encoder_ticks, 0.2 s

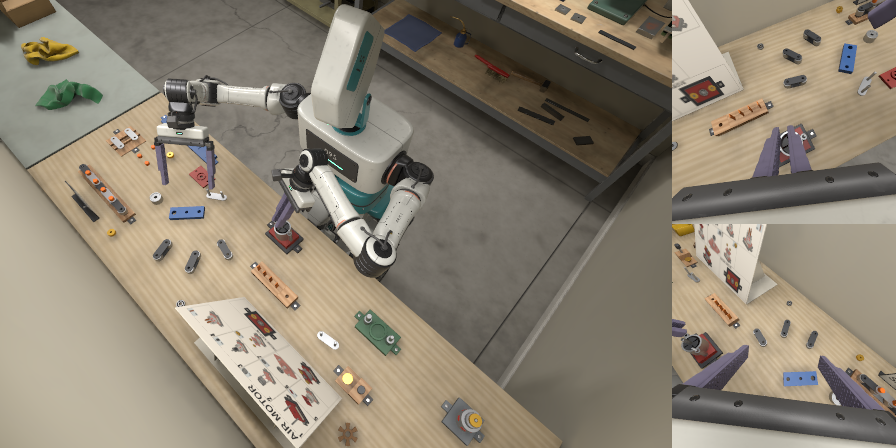R joints 72 63 -32 112 -88 97 10, 480 -272 222, 47 34 -82, 58 -81 0, 128. L joints 102 17 -76 126 -101 96 88, 370 -18 142, 46 -18 -87, -36 -93 1, 14. Torso joints 286. Base. Camera 700 456 1151, -38 -29 -88, -65 76 3
2872,2763,1683,3325,1046,3156,2163,128,3204,2237,1178,3483,904,3140,3048,14,286,0,0,2048

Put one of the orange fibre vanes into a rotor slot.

2872,2763,1683,3324,1046,3156,2163,128,3193,2240,1180,3327,964,3150,2951,14,286,0,0,2048
